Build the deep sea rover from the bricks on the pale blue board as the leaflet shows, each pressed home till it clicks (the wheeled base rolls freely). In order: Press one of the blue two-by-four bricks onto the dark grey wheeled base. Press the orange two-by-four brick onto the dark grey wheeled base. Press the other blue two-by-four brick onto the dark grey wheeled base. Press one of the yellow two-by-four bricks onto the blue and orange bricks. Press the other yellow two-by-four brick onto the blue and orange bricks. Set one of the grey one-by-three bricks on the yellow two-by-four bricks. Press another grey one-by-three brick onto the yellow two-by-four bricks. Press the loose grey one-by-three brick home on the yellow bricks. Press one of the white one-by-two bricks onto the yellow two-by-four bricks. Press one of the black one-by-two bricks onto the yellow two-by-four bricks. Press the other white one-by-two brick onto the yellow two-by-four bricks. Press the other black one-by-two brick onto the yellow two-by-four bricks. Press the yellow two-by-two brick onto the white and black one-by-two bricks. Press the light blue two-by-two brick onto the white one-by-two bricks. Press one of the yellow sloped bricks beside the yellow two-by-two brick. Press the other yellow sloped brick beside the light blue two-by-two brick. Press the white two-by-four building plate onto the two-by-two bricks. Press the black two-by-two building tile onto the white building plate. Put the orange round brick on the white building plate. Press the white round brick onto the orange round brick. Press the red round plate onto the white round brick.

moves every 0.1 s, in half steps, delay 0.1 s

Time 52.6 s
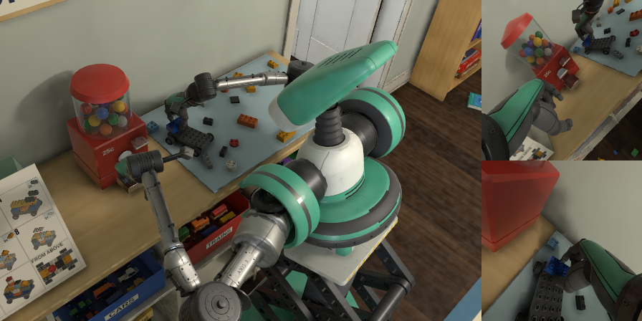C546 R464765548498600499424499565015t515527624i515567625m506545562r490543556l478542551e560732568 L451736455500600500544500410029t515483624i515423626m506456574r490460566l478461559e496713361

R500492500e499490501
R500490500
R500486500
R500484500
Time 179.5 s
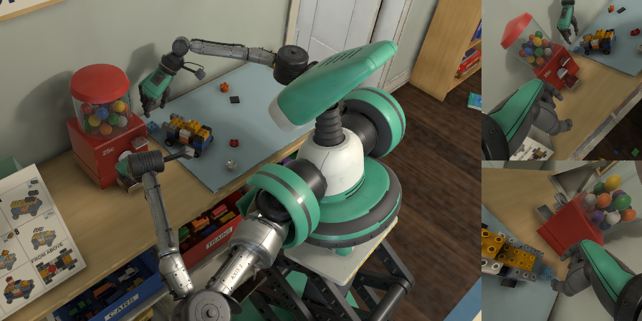C546 R444760555484598513434499425029t515516624i515578625m506544574r490540565l478539559e548716559 L451737456500600500545500411029t515483624i515423625m506456574r490459566l478461560e492721363

R490544507
R499524501
R500510500
hold
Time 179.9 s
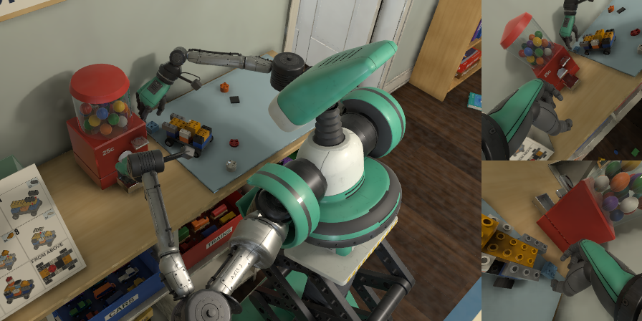C546 R443765556483598514433499426030t515516624i515578625m506544574r490540566l478539559e547719558 L451737456500600500545500411029t515483624i515423625m506456574r490459566l478461560e492721363

hold
R499516499
R499530499499500501500t500503500i500498500
R499538499t500505500i500496500e500514500
R500532500t500505500i500496500
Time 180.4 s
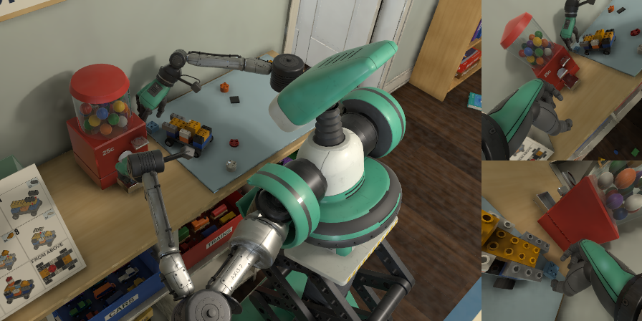C546 R443769556483598514433499426029t515517624i515577625m506544574r490540566l478539559e547721558 L451737456500600500545500411029t515483624i515423625m506456574r490459566l478461560e492721363

R500518500t500504500i500496500
R501506499t500504500i500496500
Ri500496500
Rt500504500i500496500
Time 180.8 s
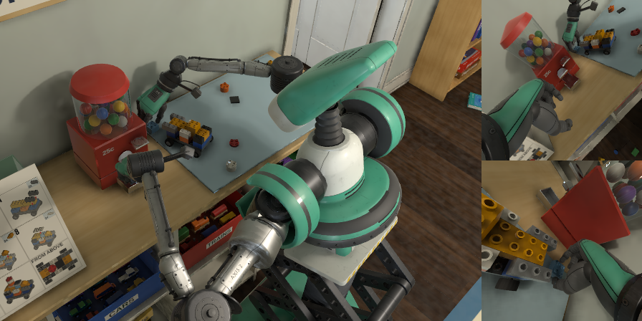C546 R443773556483598513433498426021t515522624i515572625m506544574r490540566l478539559e547722558 L451737456500600500545500411029t515483624i515423625m506456574r490459566l478461560e492721363

Rt500504500i500496500
R500498500t500504500i500496500
R500482500t500502500i500498500
R500458500t500508498i501492498m500500498r500501499l501501499
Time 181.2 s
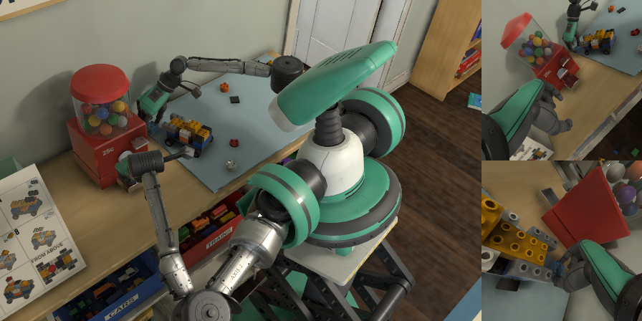C546 R443773556483598513433498426016t515525625i515569625m506544574r490540566l478539559e547722558 L451737456500600500545500411029t515483624i515423625m506456574r490459566l478461560e492721363

R504428499t501515496i502485496m500500497r500500497l501501497
R510406496500498500500t501516495i502484495m500500497
R526390490500494500500t501517495i502483495m500500497r500500497e520444517
R546390480501488499500m500500497r500500497l500500498e536440527
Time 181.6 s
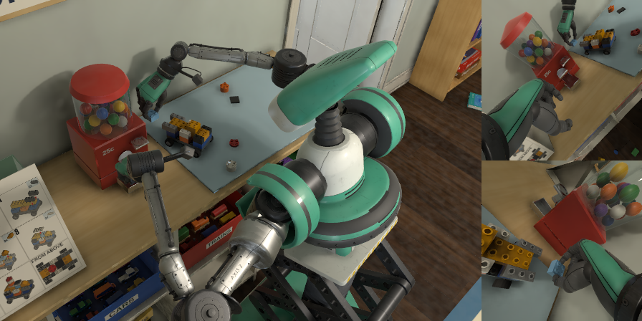C546 R444757555482598513434498425014t515527624i515568625m506544571r491540563l479539556e548717559 L451737456500600500545500411029t515483624i515423625m506456574r490459566l478461560e492721363

R577418468501480499500m500500497l500500498e563458548
R600456455499474499500m500500497r500500497l500501498e582484561
R605490456499474499500e582500558
R593510459499476499500m500500497r500501497l500501498e569508543
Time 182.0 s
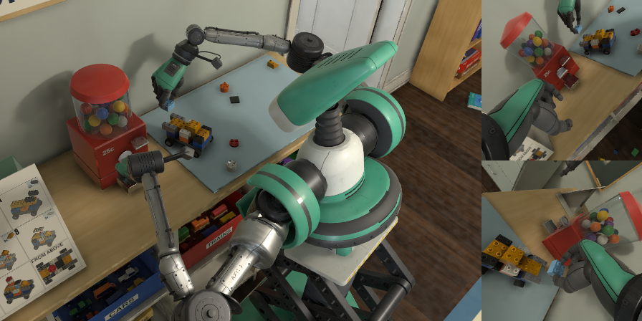C546 R460743548480597511445499416014t515527624i515568625m507544567r491540560l479540554e560708568 L451737456500600500545500411029t515483624i515423625m506456574r490459566l478461560e492721363

R559526473499484499500e545514526
R528536486m500500497l500501498e519518512
R507530496r499501499e504514504
hold
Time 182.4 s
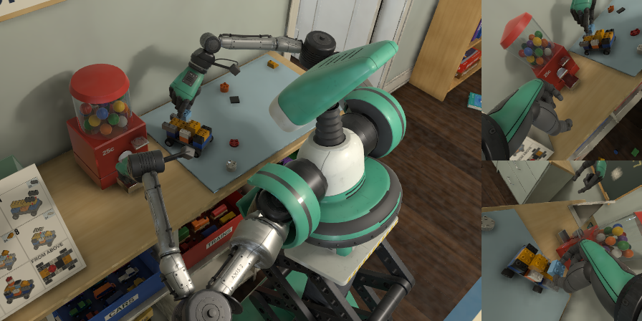C546 R470748543480597510453499412014t515527624i515568625m507544564r491541557l478541552e570710575 L451737456500600500545500411029t515483624i515423625m506456574r490459566l478461560e492721363

R500502500m500501499r499501499
hold
hold
R499502499r500502499l500500499
R497506497
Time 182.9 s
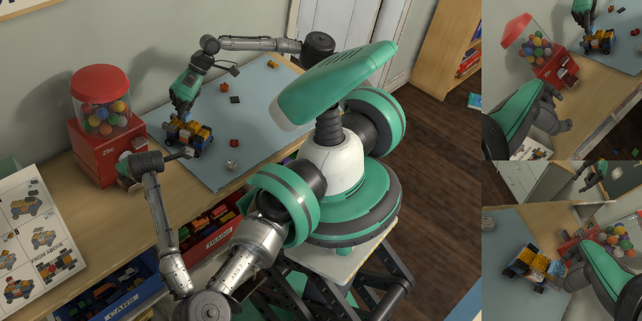C546 R470748543480598509453499412015t515527624i515568625m507545563r490542556l478542551e570711575 L451737456500600500545500411029t515483624i515423625m506456574r490459566l478461560e492721363

R499514499
R503520500
R504522502
R504520499
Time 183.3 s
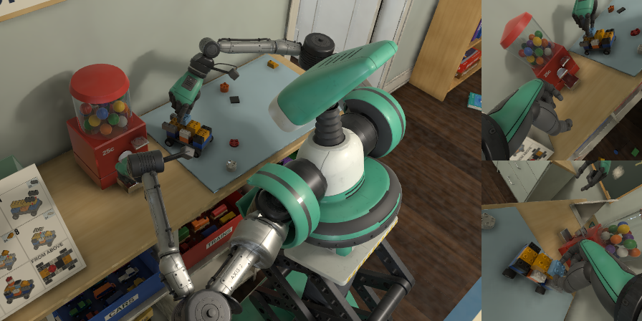C546 R470752543480598509453499412015t515527624i515568625m507545563r490543556l478542551e570712575 L451737456500600500545500411029t515483624i515423625m506456574r490459566l478461560e492721363

R503514497500498500500
R500508497
R499504499
R499506499
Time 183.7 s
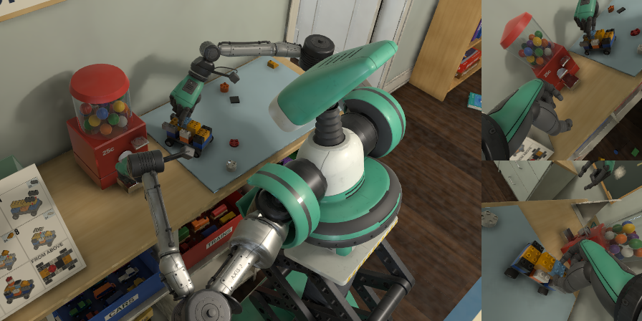C546 R470754543480598509453499411015t515527624i515568625m507545563r490543556l478542551e570714575 L451737456500600500545500411029t515483624i515423625m506456574r490459566l478461560e492721363

R500506497
R500508497
R500512500
R499516501
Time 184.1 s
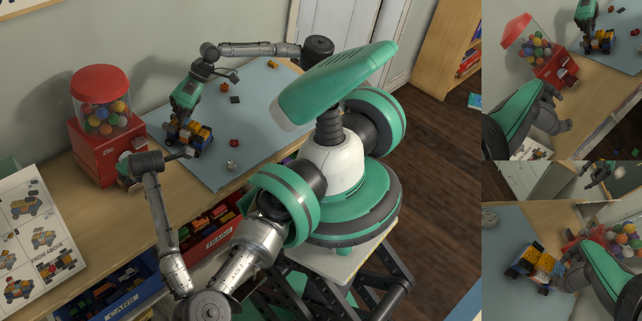C546 R470755543480597509453499412015t514526624i515567625m507545563r490543556l478542551e570714575 L451737456500600500545500411029t515483624i515423625m506456574r490459566l478461560e492721363

hold
R500512500
hold
hold
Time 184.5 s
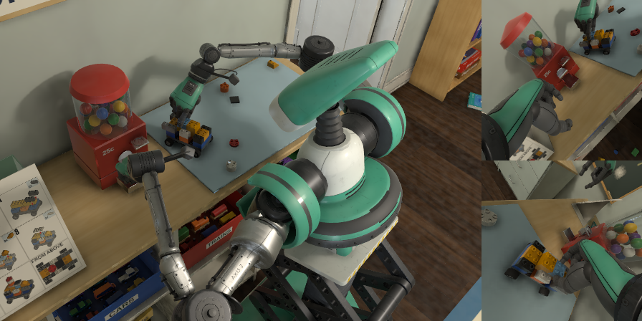C546 R470755543479597509453499412015t514526624i515567625m507545563r490543556l478542551e570714575 L451737456500600500545500411029t515483624i515423625m506456574r490459566l478461560e492721363

hold
R500504500
R500500500t502513497i502488497
R500498500t501504499i501496499
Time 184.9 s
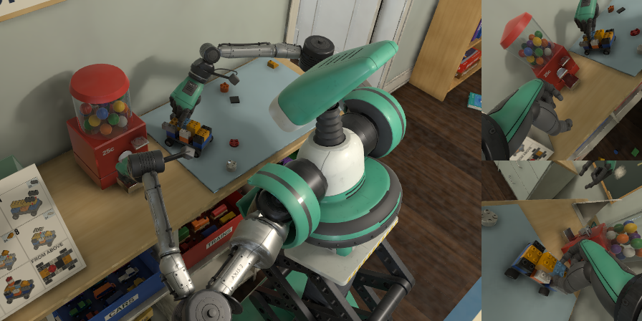C546 R470755543480597509453499412015t514526624i515567625m507545563r490543556l478542551e570714575 L451737456500600500545500411029t515483624i515423625m506456574r490459566l478461560e492721363

R500492500t500499500i500501500
R500476500t500499500i500501500e501484499
R506458503499502501500e506474500
R535456514497514500500t500498500i500501500m500500501r500499501l500500501e540478515
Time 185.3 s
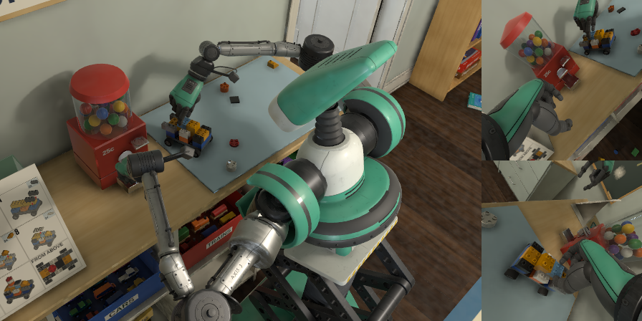C546 R470752543480598509453499412017t515525624i515569625m507545563r490543556l478542551e570713575 L451737456500600500545500411029t515483624i515423625m506456574r490459566l478461560e492721363

R568468527494530500500t500492500i500508500m500499505r500498504l500499504e584486529
R598488543492542500500m500498507r500499503l501497504e621494536
R612500549489548499500m500499508r500498506l501499504e642496528
R619508551489550499500t500497500m500500506r500499504
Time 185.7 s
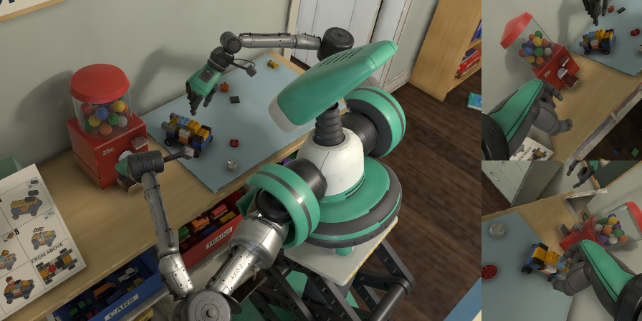C546 R485747549482598509435495424026t515518624i515576625m507543569r490542559l478540554e585710580 L451737456500600500545500411029t515483624i515423625m506456574r490459566l478461560e492721363

R621506550489550499500r500500504l500500502
R621508550489552497500m500500502r500500502l500500502
R619506551489552497500r500500502
R619506551492552497500r500500502l500500502
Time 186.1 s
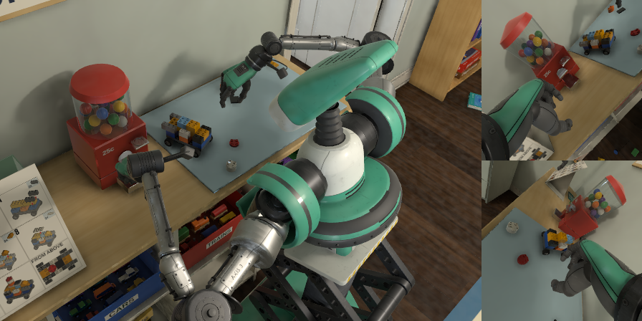C546 R509749560485599507413490452029t515516624i515577625m507543574r490541564l478540557e615712581 L451737456500600500545500411029t515483624i515423625m506456574r490459566l478461560e492721363

R619506551492550497500r500500502
R619506551493550495500
R618506552493552495500r500499501l501500501
R619508551493552495500e600532417
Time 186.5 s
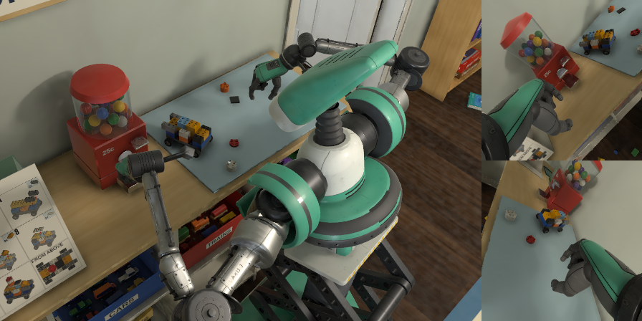C546 R534750570488599505402489487029t515516624i515577625m507543574r490541566l478540559e643717570 L451737456500600500545500411029t515483624i515423625m506456574r490459566l478461560e492721363

R621508553493552495500e587536408
R621508553493552495500e575538405
R619506554495552494500
R619506554495552494500
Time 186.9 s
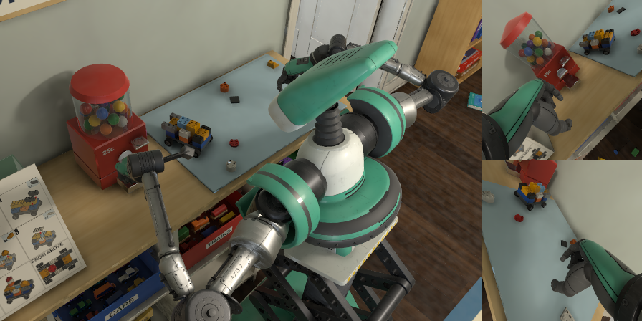C546 R558752581491600504403491524029t515516624i515577625m507543574r490540566l479540559e662724552 L451737456500600500545500411029t515483624i515423625m506456574r490459566l478461560e492721363

R621508553493552493500e538516414
R621508553495550494500e529518419
R615516552496548493500e523514427
R597530544497540494500e515504443
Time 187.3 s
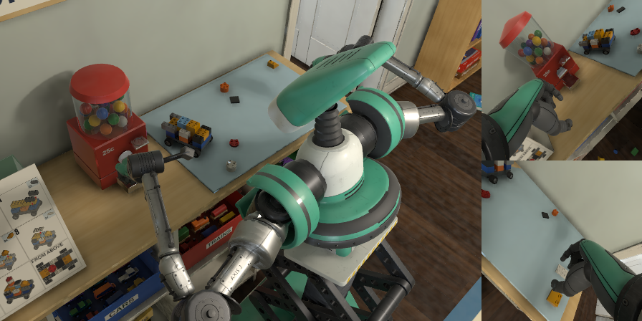C546 R585754593496600502420495560029t515516624i515577625m507543574r490540566l479540559e672729530 L451736456500600500545500411029t515483624i515423625m506456574r490459566l478461560e492721363

R574556530497530494500e511504452
R539556519500518497500
R515550508
R501524501
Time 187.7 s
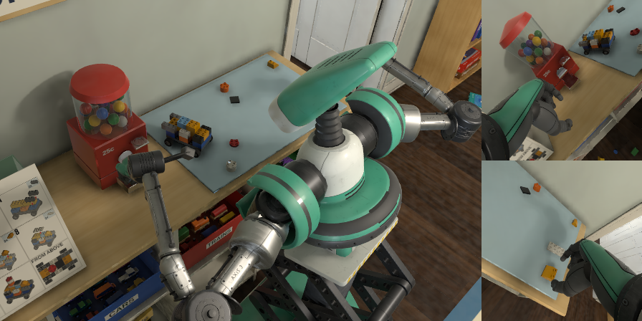C546 R595764597498600501430498571029t515516624i515577625m507543574r490540566l479540559e673730523 L451737456500600500545500411029t515483624i515423625m506456574r490459566l478461560e492722363

hold
hold
hold
R499516501
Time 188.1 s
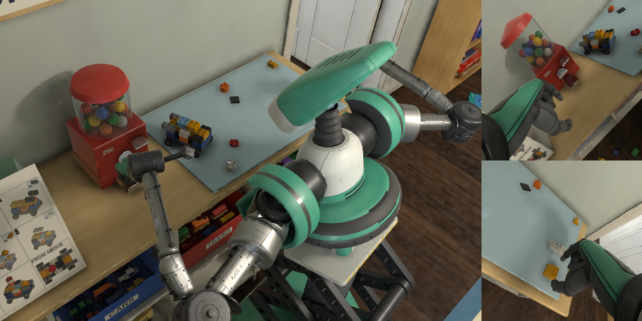C546 R595766597498600502430498571029t515516624i515577625m507543574r490540566l479540559e674729522 L451737456500600500545500411029t515483624i515423625m506456574r490459566l478461560e492722363

R499530501t500503500i500498500
R500536500t500505500i500496500
R500532500
R500520500500502500500t500504500i500496500e499504501
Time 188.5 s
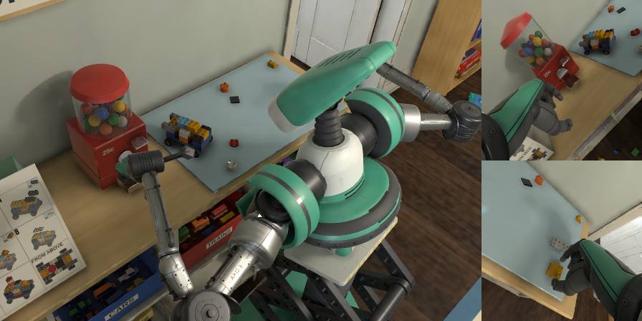C546 R595772597498600502430498571024t515519624i515574625m507543574r490540566l479540559e674729522 L451737456500600500545500411029t515483624i515423625m506456574r490459566l478461560e492722363

Rt500503500i500497500e500506500
R500500500500500500500t500503500i500497500
Rt500503500i500497500
Rt500504500i500497500
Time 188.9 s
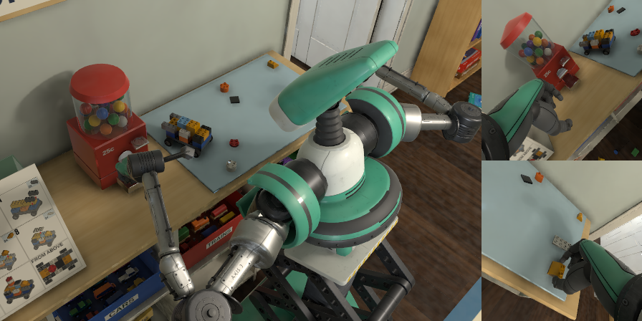C546 R595774597498600501430498571018t515524624i515570625m507543574r490540566l479540559e674729522 L451737456500600500545500411029t515483624i515423625m506456574r490459566l478461560e492721363

R500496500i500497500
R500478500t500501500i500497500
R499458499t501505499i501495499r500500499
R485430492500494500500t501513497i502488497m500500497r500500497l500500498e498502515
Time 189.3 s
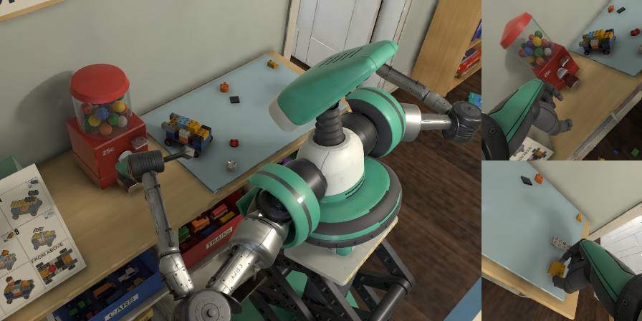C546 R595771598498600501430498571017t515525624i515569625m507543574r490540566l479540559e674729522 L451737456500600500545500411029t515483624i515423625m506456574r490459566l478461560e492721363

R465416483500484500500t502519495i503483495e493502534
R434428466500468500500i502483495m500500497r500500497l501500497e488498552
R406454450499452499500t502518495i502482495m500500497r500500497e481490574
R388474439499444499500m500500497r500500497l501501498e475488585 Le500500500
